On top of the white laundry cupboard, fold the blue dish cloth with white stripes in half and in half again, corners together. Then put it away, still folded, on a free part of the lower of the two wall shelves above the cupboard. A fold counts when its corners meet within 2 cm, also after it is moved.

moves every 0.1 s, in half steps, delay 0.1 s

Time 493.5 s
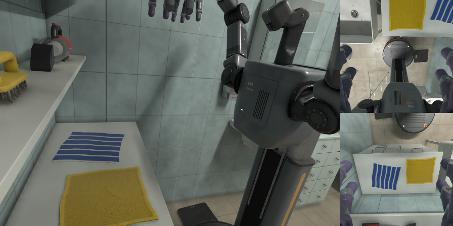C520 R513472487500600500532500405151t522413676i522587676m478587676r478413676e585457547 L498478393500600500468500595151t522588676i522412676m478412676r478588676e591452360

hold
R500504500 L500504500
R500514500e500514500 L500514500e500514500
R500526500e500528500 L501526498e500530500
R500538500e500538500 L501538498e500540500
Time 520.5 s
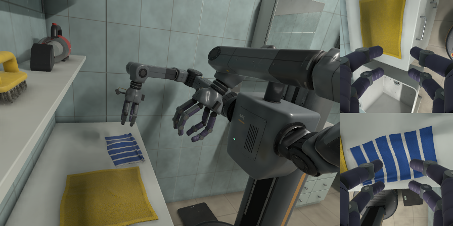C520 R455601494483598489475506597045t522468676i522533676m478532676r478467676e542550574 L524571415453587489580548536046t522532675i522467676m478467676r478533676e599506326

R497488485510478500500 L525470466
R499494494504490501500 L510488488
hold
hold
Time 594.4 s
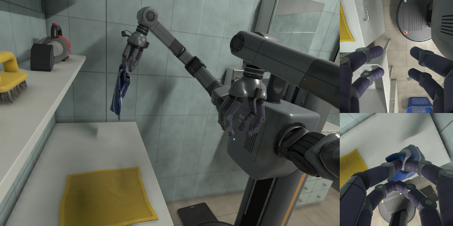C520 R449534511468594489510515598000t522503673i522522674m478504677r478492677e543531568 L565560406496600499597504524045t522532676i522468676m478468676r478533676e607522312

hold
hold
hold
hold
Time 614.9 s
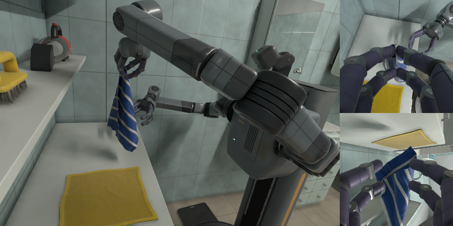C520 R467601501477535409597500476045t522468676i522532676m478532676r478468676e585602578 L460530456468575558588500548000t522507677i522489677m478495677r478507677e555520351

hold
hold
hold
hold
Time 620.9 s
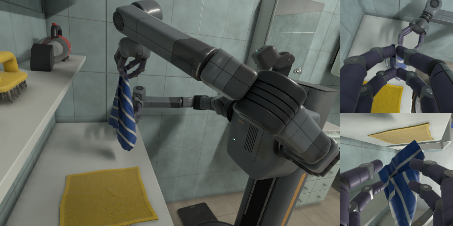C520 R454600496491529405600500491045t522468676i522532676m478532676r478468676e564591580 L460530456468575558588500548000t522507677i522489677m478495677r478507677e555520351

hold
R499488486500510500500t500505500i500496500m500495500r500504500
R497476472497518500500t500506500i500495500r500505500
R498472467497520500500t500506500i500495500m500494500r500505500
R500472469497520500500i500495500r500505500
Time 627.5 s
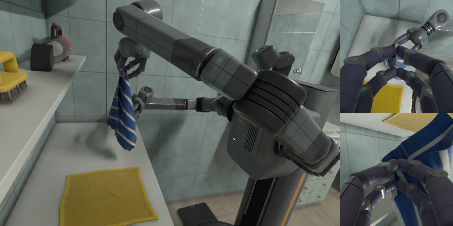C520 R449592478463525411592500461000t522496676i522509677m478507677r478489677e569595580 L460530456468575558588500548000t522507677i522489677m478495677r478507677e555520351

hold
hold
hold
hold
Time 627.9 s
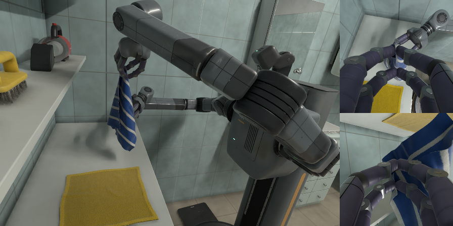C520 R449592478463525411592500461000t522496676i522509677m478506677r478489678e569595580 L460530456468575558588500548000t522507677i522489677m478495677r478507677e555520351

hold
hold
hold
hold
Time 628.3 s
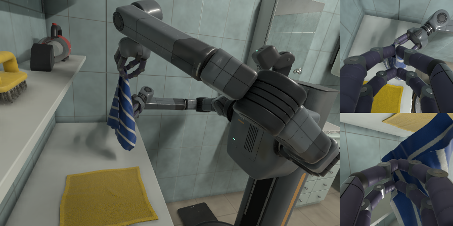C520 R449592478463525411592500461000t522496676i522509677m478506677r478489678e569595580 L460530456468575558588500548000t522507677i522489677m478495677r478507677e555520351

Rm500462476
hold
hold
hold
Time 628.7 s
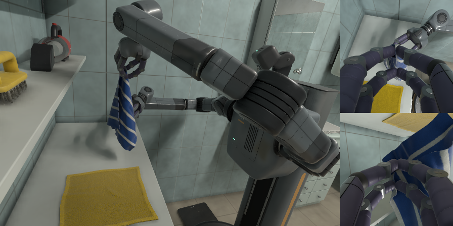C520 R449592478463525411592500461000t522496676i522509677m478506677r478489678e569595580 L460530456468575558588500548000t522507677i522489677m478495677r478507677e555520351

hold
hold
hold
R495482519504504498500 L500500497
R487464538508508496500 L498502496500498500500
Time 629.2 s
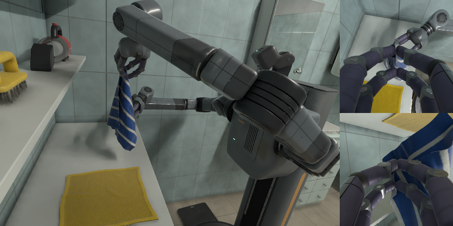C520 R449592478463525411592500461000t522496676i522509677m478506677r478489678e569595580 L460530456468575558588500548000t522507677i522489677m478495677r478507677e555520351

R486458545511508496500 L498502496
R484458544509508495500 L498502496
R484458544509510495500 L499504494500498500500
R484458544511510493500 L499504494
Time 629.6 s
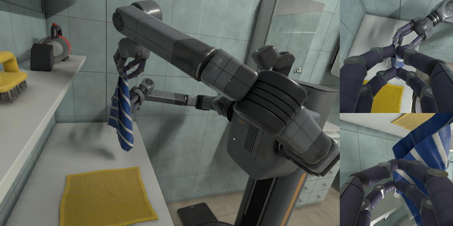C520 R446584486459531414590500457000t522496676i522509677m478506677r478489678e568591581 L460531455468575558588500548000t522507677i522489677m478495677r478507677e555520351

R486458543511508493500 L498502496498498499500
R484458544511508496500 L498502496
R484458544509508495500 L498504496499498502500
R483456543509508495500 L498504496
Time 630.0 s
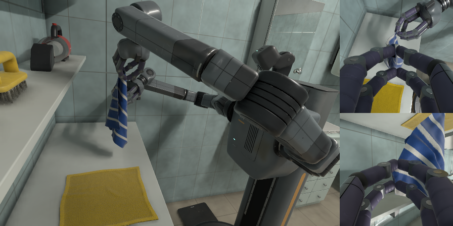C520 R442576496455539420587499450000t522496676i522509677m478506677r478489678e566586582 L459531454467575557587500550000t522507677i522489677m478495677r478507677e555520351

R483456543514506499500 L497506495497498503500
R481458542520504504500 L495510493492498506500
R480468530525496510500 L492514494487500513500
R482478519527488517500 L491518495482500516500e512480505
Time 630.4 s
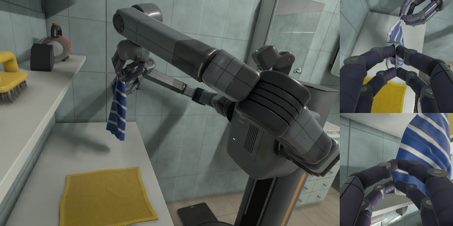C520 R438565507451549428584505446000t522496676i522509677m478506677r478489678e562580582 L458533453464576554586504551000t522507677i522489677m478495677r478507677e556520350

R484482513529486519500 L488522495480500517500e512478507
R485484511529486519500 L488520495480502517500e509482508
R485484508529486519500 L489520494480502517500
R485484508529486521500 L489520494480502517500
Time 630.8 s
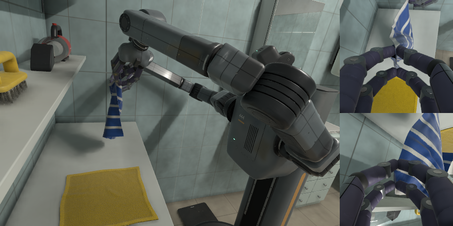C520 R434562511451557434587526458000t522496676i522509677m478506677r478489678e557573581 L455538451455578544585522548000t522507677i522489677m478495677r478507677e558516351

R485484511529486521500 L488522495480502517500
R485484511529486519500 L488522495480502517500
R485484511529486519500 L490522497479502519500
R485486511529486519500 L489520494479500519500
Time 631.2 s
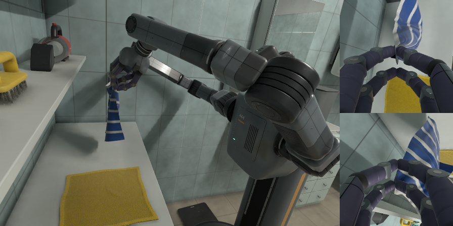C520 R431559513449562440585545474000t522496676i522509677m478506677r478489678e553568580 L453542450447577534582538543000t522507677i522489677m478495677r478507677e560513352

R487484510529486519500 L489522494480500517500
R485484508527486520500 L489520494480502517500
R484486510529486521500 L489522494480502517500
R485486511530486520500 L488522495480502517500
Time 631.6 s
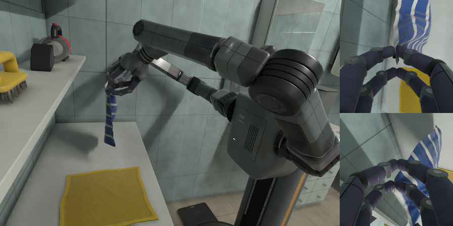C520 R427555516445567450578562497000t522496676i522509677m478506677r478489678e551563579 L449547448435573522575557534000t522507677i522489677m478495677r478507677e562509354

R487484510529488519500 L488522495480502517500e512478520
R487486510526488519500 L491520495480502517500
R492490506517492511500 L495512496488500511500
hold
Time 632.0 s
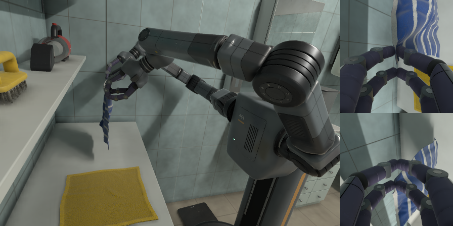C520 R423552519440568458567571520000t522496676i522509677m478506677r478489678e549560578 L446552447426566513567571523000t522507677i522489677m478495677r478507677e564505358

hold
hold
hold
hold
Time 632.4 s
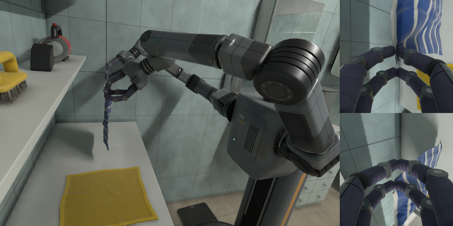C520 R423552519439568459566572522000t522496676i522509677m478506677r478489678e549560578 L446553447425565511566572522000t522507677i522489677m478495677r478507677e565505359

hold
hold
hold
hold
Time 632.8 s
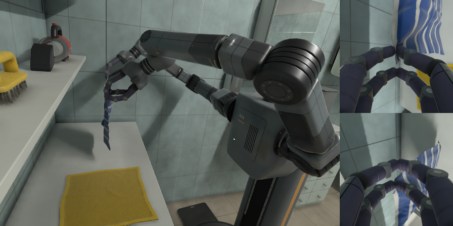C520 R423552519439568459566572522000t522496676i522509677m478506677r478489678e549560578 L446553447425565511566572522000t522507677i522489677m478495677r478507677e564505359

hold
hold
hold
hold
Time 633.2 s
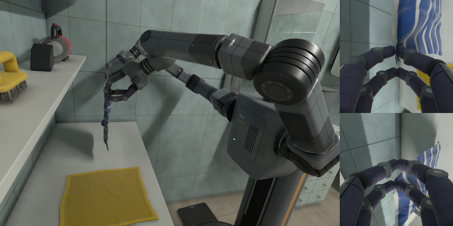C520 R423552519439568459566572522000t522496676i522509677m478506677r478489678e549560578 L446553447425565511566572522000t522507677i522489677m478495677r478507677e564505359

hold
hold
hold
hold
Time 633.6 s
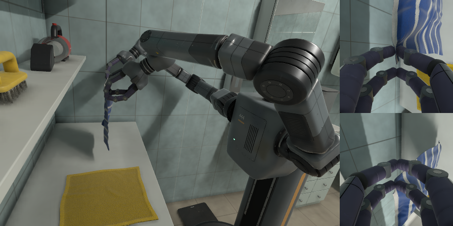C520 R423552519439568459566572522000t522496676i522509677m478506677r478489678e549560578 L446553447425565511566572522000t522507677i522489677m478495677r478507677e564505359

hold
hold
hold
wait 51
R472512490497504516500 L471512489494500513500
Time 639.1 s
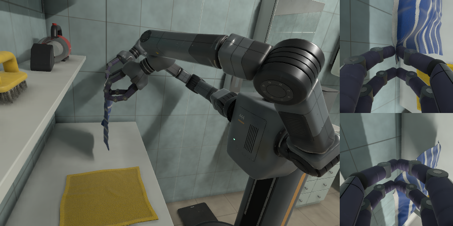C520 R423552519439568459566572522000t522496676i522509677m478506677r478489678e549560578 L446553447425565511566572522000t522507677i522489677m478495677r478507677e564505359

R444524480494506532500 L441524480490500528500
R431532477493508536500 L430530478489500535500
R431530477493508536500 L428528477489500535500
R437526476493506533500 L433526478490500531500
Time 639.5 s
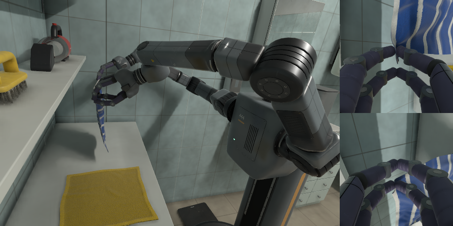C520 R410556515425553460551585516000t522496676i522509677m478506677r478489678e550563579 L433557443414550507550585517000t522507677i522489677m478495677r478507677e563504362

R439524476494506529500 L438522477491500526500e484504538
R441520477495504522500 L441518477493500521500e480510533
R441518480494502516500 L441516480494500516500e477516525
R443516481496500515500 L443518481496500515500
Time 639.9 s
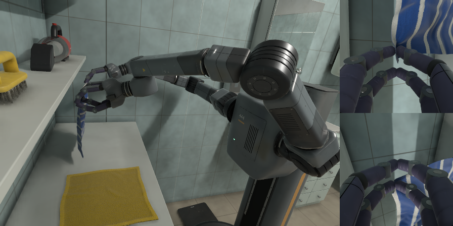C520 R398560511416538461536593512000t522496676i522509677m478506677r478489678e548562578 L421561438407536505536593511000t522507677i522489677m478495677r478507677e560506369

R450520482497500513500e473484485 L450518482497500513500
R476526491e485502493 L475526490
R504534501499500502500 L506532499500500500500
R529532509500500497500 L531532510501500496500
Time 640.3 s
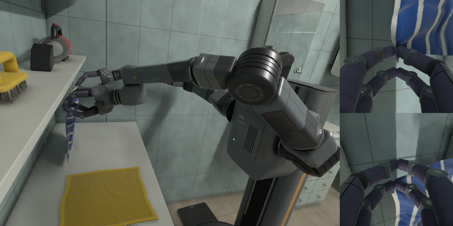C520 R388566508413530461529595510000t522496676i522509677m478506677r478489678e543558575 L411567435404529504529595509000t522507677i522489677m478495677r478507677e554510372

R544530513502500494500 L545530514502498494500
R548530514503500490500 L550532515502498491500
R547534515505500488500 L548536514503498490500
R550542515504500485500 L550542515502498488500
